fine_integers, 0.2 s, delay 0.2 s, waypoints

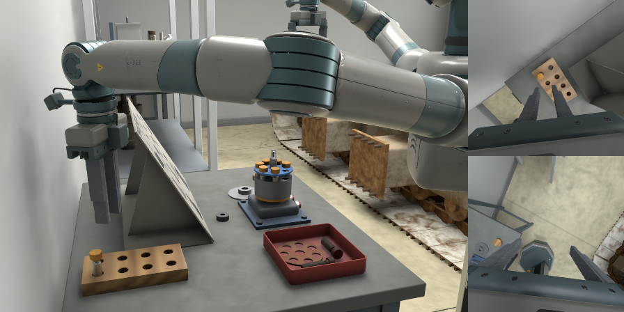R 441 -458 333, 0 0 -100, -64 -77 0, 128. L 690 488 147, -1 -1 -100, 6 -100 1, 32. Base. Camera 291 1117 470, 24 -92 -30, -97 -25 -1
44134,-45761,33286,-29494,10750,-51,12800,69029,48751,14704,31323,942,-178,3186,0,0,0

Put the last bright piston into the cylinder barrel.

44162,-45858,33255,-29527,10764,-62,12800,71545,50290,10619,31260,3119,-39,3186,-13,-23,-2
